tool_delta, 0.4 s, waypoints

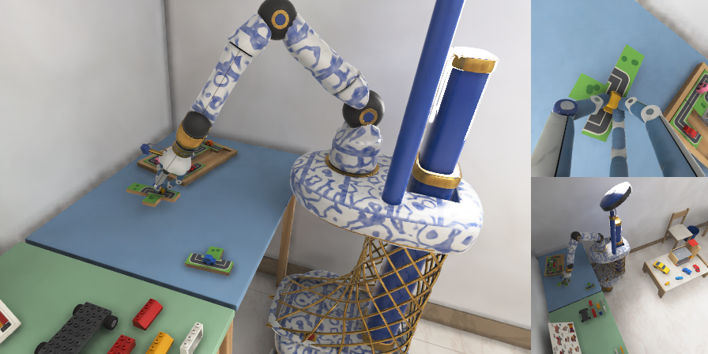R -269 604 927, -47 87 14, 29 0 96, 7, tips 0 -24 146, 5 1 147, -5 1 147. Base. Camera 1436, 4 51 86, 100 -7 0

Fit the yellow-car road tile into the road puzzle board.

R522616499527501453511t500518492i475487481m524488482 B500500500
